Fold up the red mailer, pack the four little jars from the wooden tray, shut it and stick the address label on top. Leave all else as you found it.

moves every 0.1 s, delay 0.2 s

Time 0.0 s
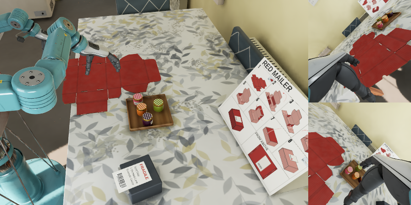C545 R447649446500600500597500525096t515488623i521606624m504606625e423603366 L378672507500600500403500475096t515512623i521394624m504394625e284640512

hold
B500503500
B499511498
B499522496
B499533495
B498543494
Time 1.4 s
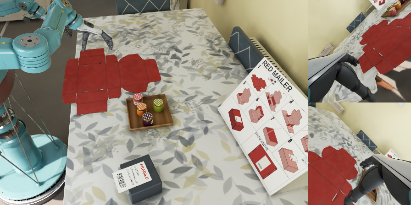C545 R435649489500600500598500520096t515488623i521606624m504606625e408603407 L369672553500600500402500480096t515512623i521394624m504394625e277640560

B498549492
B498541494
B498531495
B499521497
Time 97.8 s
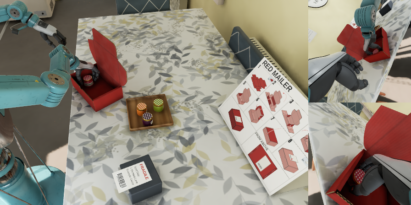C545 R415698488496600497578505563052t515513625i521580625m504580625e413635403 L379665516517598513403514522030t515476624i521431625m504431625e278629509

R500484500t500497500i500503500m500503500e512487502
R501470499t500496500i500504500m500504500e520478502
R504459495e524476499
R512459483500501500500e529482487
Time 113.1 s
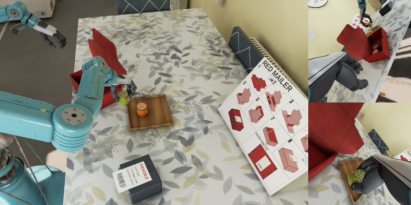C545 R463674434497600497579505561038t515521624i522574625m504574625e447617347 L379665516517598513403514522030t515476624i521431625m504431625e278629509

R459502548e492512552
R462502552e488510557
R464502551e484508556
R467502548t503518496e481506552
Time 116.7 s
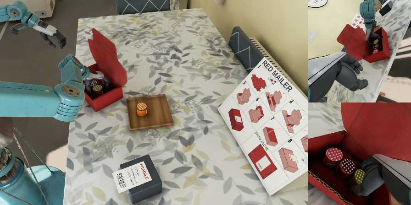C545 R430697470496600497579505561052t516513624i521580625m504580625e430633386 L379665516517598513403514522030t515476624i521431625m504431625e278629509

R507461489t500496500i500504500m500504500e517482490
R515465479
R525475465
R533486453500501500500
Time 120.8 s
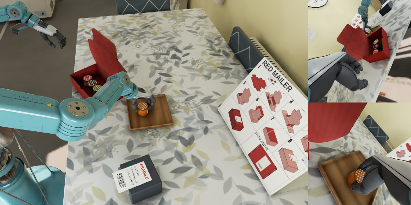C545 R485697439496600498588505547038t515521624i521574625m504574624e443626361 L379665516517598513403514522030t515476624i521431625m504431625e278629509

R500493500
R500484500
R499472500
R497463499e509482490
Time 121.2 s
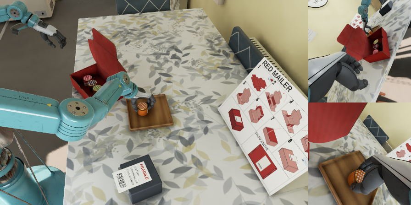C545 R485696439496600498588505547038t515521624i521574625m504574624e443625361 L379665516517598513403514522030t515476624i521431625m504431625e278629509

R487462496500498500500
R474467492500496501500
R458477488500494501500
R447485487499492500500
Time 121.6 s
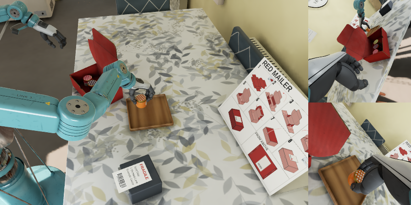C545 R482682438496600498587504548038t515521624i521574625m504574624e446619357 L379665516517598513403514522030t515476624i521431625m504431625e278629509

R444492495499492500500
R447496509500493501500e499504507
R454500529500496501500e498507529
R461501543500497500500e495510546
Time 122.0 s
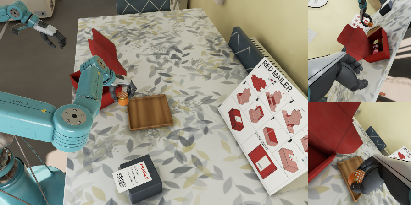C545 R462675434497600497582504557038t515521624i521574625m504574624e446618348 L379665516517598513403514522030t515476624i521431625m504431625e278629509

R465502548e491510552
R469503546500498501500e488508549
R477502535e489505537
R485501522
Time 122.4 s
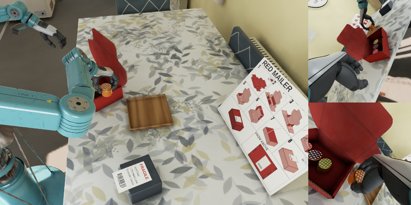C545 R445675449496600497579505561038t515521624i521574625m504574624e444622364 L379665516517598513403514522030t515476624i521431625m504431625e278629509

R493500510
hold
R500500500
hold
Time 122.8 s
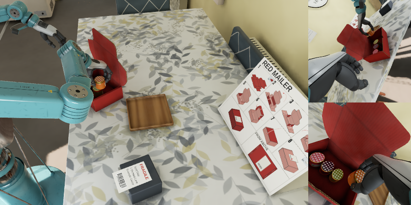C545 R438676460496600497578505562038t515521624i521574625m504574624e441624375 L379665516517598513403514522030t515476624i521431625m504431625e278629509

R500501500
R500508500500499499500
R501518499
R501529499
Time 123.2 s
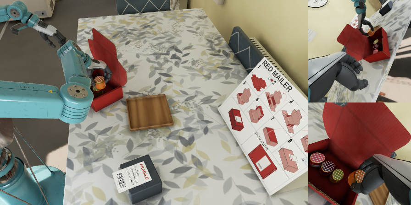C545 R438676460496600497578505562038t515521624i521574625m504574624e441624375 L379665516517598513403514522030t515476624i521431625m504431625e278629509

R500536500
R499537500
R500532500e492510502
R500522500t503518496i500488498
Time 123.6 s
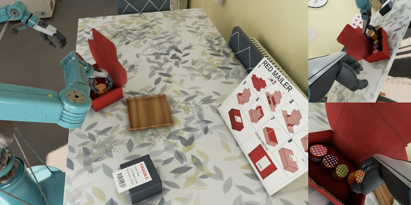C545 R438689460496600497578505562038t515521624i521574625m504574624e438629375 L379665516517598513403514522030t515476624i521431625m504431625e278629509

R500513500t502514497i500491498m500496499
R500506500t501505500i500497500m500499500
Rt499499500i499500500m500501500
Rt499499500i499501500m500502500
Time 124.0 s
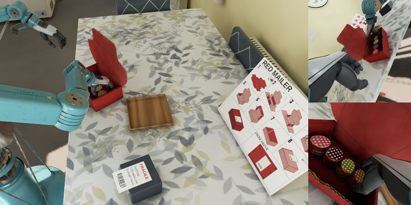C545 R438698460496600497578505563038t516521624i521574625m504574624e435632376 L379665516517598513403514522030t515476624i521431625m504431625e278629509

Rt499499500i500502500m500502500
Rt500498500i500503500m500503500
Rt500496500i500504500m500504500
Rm500502500
Rt500496500m500502500
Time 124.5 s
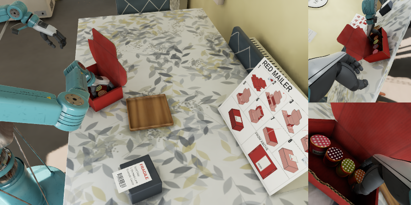C545 R438698460496600497578505562044t515518624i521577625m504577625e435632376 L379665516517598513403514522030t515476624i521431625m504431625e278629509

hold
Ri500501500
hold
Rm500501501
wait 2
R500493500 L507496497
R500484500 L516492493500499500500t500503500i500496500m500496500
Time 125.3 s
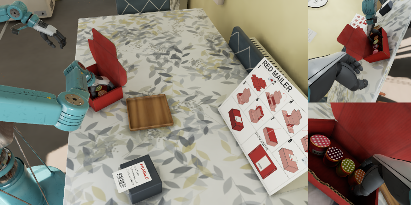C545 R438698460496600497578505562052t515513624i521580625m504581625e435632375 L379665516517598513403514522030t515476624i521431625m504431625e278629509

R501468500 L527487489498498500500t500505500i500495500m500495500
R501454501t500503500i500498500m500497500 L535483487496497500500t500498500i500501500m500502500
R501444502500500499500t500509500i500492500m500491500e514475502 L535482492492492499500t500494500i500504500m500503500
R503439503501500498500t500504500i500495501m500494500e514471504 L530485500486486498500t500498500i500501500m500502500
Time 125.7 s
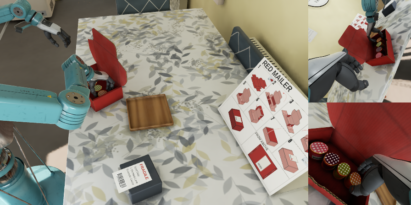C545 R438688460497600497578504562052t515513624i521580625m504581626e437630375 L387661513517598511403515520036t515479624i521427625m504427625e284632509

R505436504502500497500t500506499i500497500m500498499e512471504 L523489508481481497500t500499500i500499500m500501500
R505435506503500497500t500501500i500499500m500498500e510471506 L519492513478478497500t501494499i500504500m500503500
R505435506503500497500t500503500i500494500m500495500 L517494515476477496500t500499500i500501500m500502500
R506436506502500496500t500503500i500495500m500495500 L516494515476476496500t500497500i500502500
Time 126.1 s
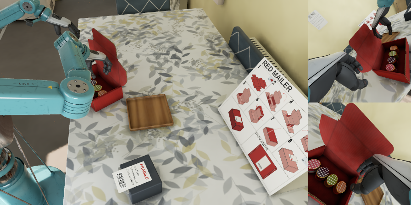C545 R440662462500600500578500562039t515520624i521574625m504574625e443619376 L399655513519598493402519494030t515475624i521429625m504430625e298636509

R506439508502500496500t500504500i500495500m500496500 L516494515477476497500t500503501
R506446511503500497500t500501500i500499500m500499500 L516495515477477497500
R507462517502500498500t500506499i500495499m500497499e498477515 L515496514477478497500
R507479524501500498500t500501500i500499500m500499500e494483519 L513495512479479497500t500501500
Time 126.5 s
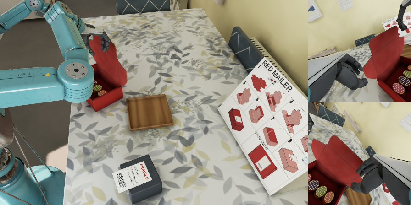C545 R442635465505600504578493562031t515523624i521569625m504569625e445607380 L407653518530590468412514455026t515473624i521432625m504432625e305639506

R508492529t500503500i500497500m500499500 L510496509485484498500
R507499529t500508499i500495499m500497500 L507498506491490498500
R505502523t500500501i500501500m500501500 L503499503496495499500
R503502515m500501500
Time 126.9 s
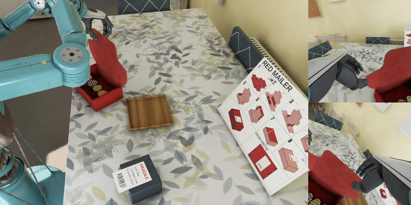C545 R445627475507600505578491562026t516526624i521566625m504568625e443599387 L412650522544578455427501432027t515474624i521432625m504432625e310642504

R502501507 L500500500500500500500
Rt500498500
hold
hold
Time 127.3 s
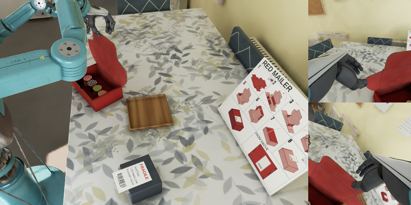C545 R447628481507600505578491562027t515526625i521568625m504568625e440599393 L413650523545576454429500429027t515475624i521432625m504432625e311642503

R501510501t500501500i500499500m500498500
R502519501t500505499i500498500m500499500
R503524501500500501500t500502500m500498500
R503522501t500504499i500498500
R501514501t501511497i500493498m500496499
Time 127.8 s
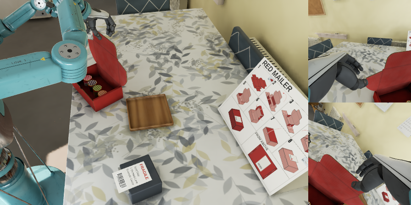C545 R447632481507600505578491562025t515527624i521567625m504567625e440601393 L413650523545576454429500430027t515475624i521432625m504432625e311642503

Rt500503500i500496500m500496500
R500500500i500497500m500496500
Rt499498502i500499501m500496501
Rt499501501i500497501m500496501
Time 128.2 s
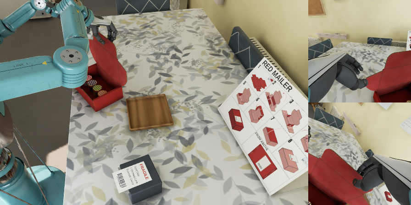C545 R448638481507600505578491562013t516535623i521561624m504564625e439604392 L413650523545577454429500430027t515475624i521432625m504432625e311642503

Rt500503500i500496500m500495500
Rt500505500i500495500m500494500
Rt500505500i500494500m500494500
Rm500494500
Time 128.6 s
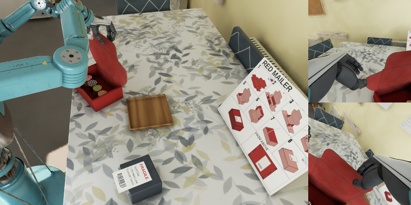C545 R448638481507600505578491562011t515534624i521559626m504559626e440604392 L413650523545577454429500430027t515475624i521432625m504432625e311642503

Rt500504500i500494500m500495500
Rm500499499
Rt501510497i500493497m501497498
Rt502519492i499488494m501494496
